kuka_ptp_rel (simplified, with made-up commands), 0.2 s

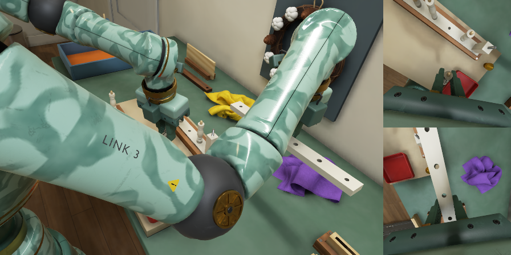R joints 38 25 -12 85 145 156 45, 491 -333 203, 0 2 -100, 98 -20 0, 27. L joints 58 -7 -85 75 82 -109 126, 391 -102 129, 16 3 -99, 17 -98 0, 16. Torso joints 498. Base. Camera 73 -492 561, 55 54 -63, 73 -68 5

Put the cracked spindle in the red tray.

R: GRIP(17.1)
L: PTP_REL {A1 -0.88, A2 -2.93, A3 3.36, A4 -6.10, A5 5.93, A6 -0.21, A7 4.53}
L: GRIP(0.3)
